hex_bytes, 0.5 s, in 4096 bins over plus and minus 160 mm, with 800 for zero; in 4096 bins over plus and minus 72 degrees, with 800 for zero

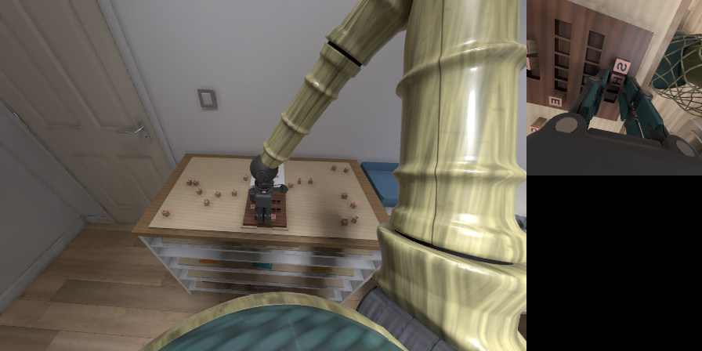R 3 564 415, 0 100 -1, -7 -1 -100, 30. Head -22 41. Camera 620, 0 66 75, 100 0 0

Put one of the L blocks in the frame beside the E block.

9027C466C7FE8027C8BB7800800
